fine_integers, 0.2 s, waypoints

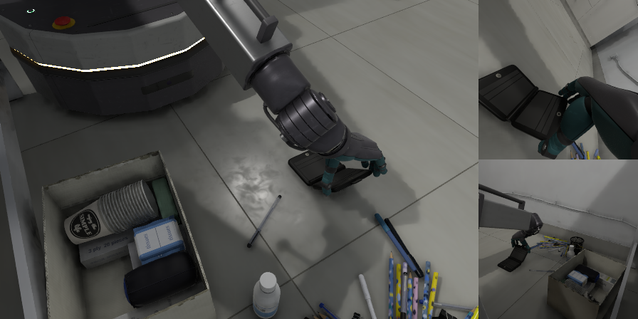R 742 201 68, 22 3 -97, -3 100 2, 93, tips 14 -9 121, 21 101 120, 4 102 122, -12 97 119, -28 96 102. Camera 992 -187 622, -56 31 -77, 51 86 -2
74155,20116,6807,-443,29162,374,9310,1401,-947,12099,2090,10057,11984,373,10242,12231,-1237,9663,11944,-2784,9552,10160

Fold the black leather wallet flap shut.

72989,20106,7879,-453,28782,300,9310,1397,-846,12122,2089,10089,11985,374,9831,12238,-1241,9658,11944,-2778,9561,10206
